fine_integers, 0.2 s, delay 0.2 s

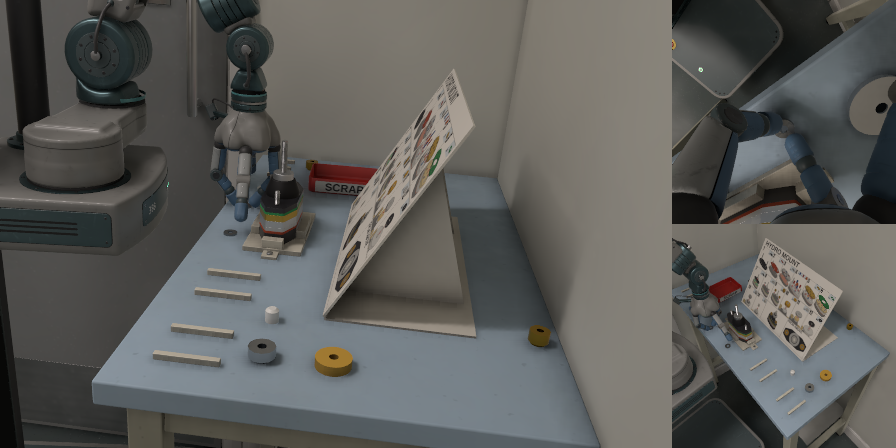R 302 148 17, 0 0 -100, 100 2 0, 11, tips 0 -15 157, 124 0 138, 0 15 157, -124 0 138. Base. Camera 395 -987 430, 6 93 -37, 100 -3 7
30206,14799,1738,-21946,-22449,16,1096,0,-1527,15712,12400,0,13777,0,1469,15705,-12387,0,13786,0,0,0

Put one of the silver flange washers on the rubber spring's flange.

30189,14822,1617,-21948,-22448,13,0,0,-800,15734,12376,0,13777,0,801,15732,-12366,0,13820,4,0,-4
